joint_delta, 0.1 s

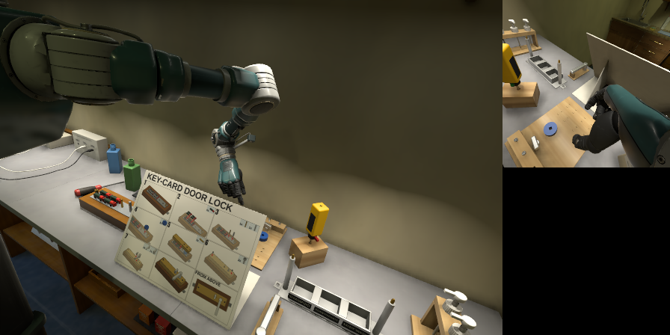R joints 86 48 -127 84 -88 94 39, 415 -388 179, 4 -43 -90, -100 -10 0, 35, tips 15 12 124, 15 81 126, 6 44 75, -10 40 66, -22 39 59. Torso joints 906. Base. Camera -308 -490 637, 90 10 -42, 17 -98 11

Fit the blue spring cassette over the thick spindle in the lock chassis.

R421492534416461470449499i500500500m500500500l500500500 B500500500
